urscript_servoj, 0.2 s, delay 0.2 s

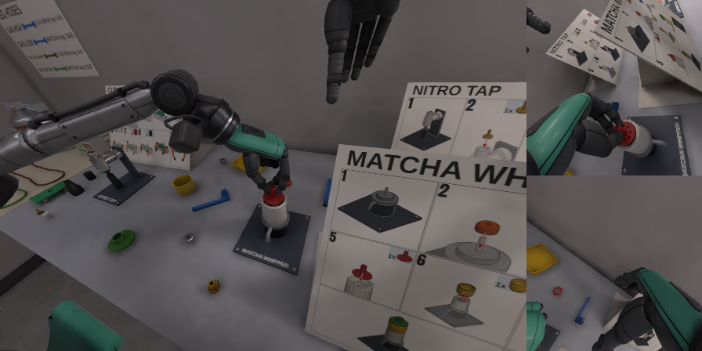R joints 121 11 -65 87 -111 109 -112, 513 45 1131, 0 0 -100, 100 0 0, 96, tips 15 -12 123, 21 106 124, 4 106 125, -13 107 122, -28 104 102. L joints 114 74 -84 129 106 -61 -3, 427 133 962, 0 -6 -100, -51 86 -5, 0, tips 15 -40 123, 25 -59 126, 5 -47 123, -10 -43 56, -22 -42 51. Torso joints 157. Base. Head 22 27. Camera 191 34 1206, 69 33 -64, 36 -93 -9
servoj([2.1138, 0.1948, -1.1304, 1.5245, -1.9460, 1.9035, -1.9514]) # right
rq_move(0) # right
set_thumb([0.015, -0.012, 0.123]) # right
set_index([0.021, 0.106, 0.124]) # right
set_middle([0.004, 0.106, 0.125]) # right
set_ring([-0.013, 0.107, 0.122]) # right
set_little([-0.028, 0.104, 0.102]) # right
servoj([1.9871, 1.2939, -1.4647, 2.2578, 1.8468, -1.0562, -0.0516]) # left
rq_move(255) # left
set_thumb([0.015, -0.040, 0.123]) # left
set_index([0.025, -0.059, 0.126]) # left
set_middle([0.005, -0.047, 0.123]) # left
set_ring([-0.010, -0.043, 0.056]) # left
set_little([-0.022, -0.042, 0.051]) # left
set_torso([0.157])
set_base([0.000, 0.000, 0.0000])
set_head([0.3832, 0.4702])

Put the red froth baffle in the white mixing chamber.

servoj([1.9731, 1.2980, -1.4709, 2.2633, 1.8326, -1.0438, -0.0547]) # left
set_thumb([0.019, -0.052, 0.119]) # left
set_index([0.022, -0.048, 0.122]) # left
set_middle([0.005, -0.043, 0.121]) # left
set_ring([-0.011, -0.042, 0.056]) # left
set_little([-0.021, -0.041, 0.052]) # left
set_base([0.000, 0.000, 0.0001])
